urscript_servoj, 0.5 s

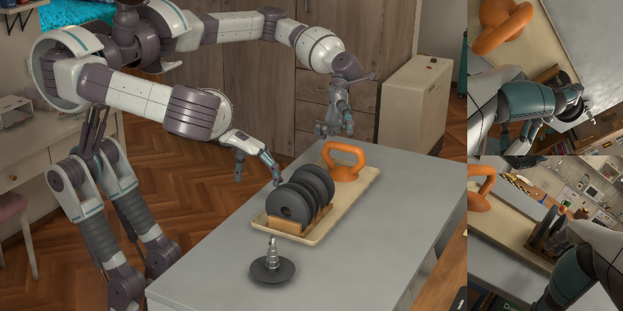R joints 115 11 -119 133 -148 99 -50, 484 106 72, 20 1 -98, 98 1 20, 119, tips 21 -14 152, 34 129 154, 9 130 155. L joints 91 74 -76 105 133 -61 106, 634 242 221, 1 -100 0, 1 0 100, 0, tips 99 -64 126, 29 -60 150, 7 -61 148. Torso joints 478. Base. Camera 1369 -1359 1004, -49 75 -45, 84 54 -3
servoj([2.0007, 0.1853, -2.0687, 2.3232, -2.5753, 1.7298, -0.8746]) # right
rq_move(0) # right
set_thumb([0.021, -0.014, 0.152]) # right
set_index([0.034, 0.129, 0.154]) # right
set_middle([0.009, 0.130, 0.155]) # right
servoj([1.5875, 1.2873, -1.3334, 1.8413, 2.3184, -1.0725, 1.8462]) # left
rq_move(255) # left
set_thumb([0.099, -0.064, 0.126]) # left
set_index([0.029, -0.060, 0.150]) # left
set_middle([0.007, -0.061, 0.148]) # left
set_torso([0.478])
set_base([0.000, 0.000, 0.0000])

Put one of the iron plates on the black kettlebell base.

servoj([2.0072, 0.2100, -2.0852, 2.2580, -2.5940, 1.6491, -0.9162]) # right
set_index([0.033, 0.130, 0.154]) # right
servoj([1.5864, 1.2867, -1.3336, 1.8393, 2.3195, -1.0730, 1.8442]) # left
rq_move(254) # left
set_thumb([0.117, -0.073, 0.105]) # left
set_base([0.000, 0.000, -0.0001])
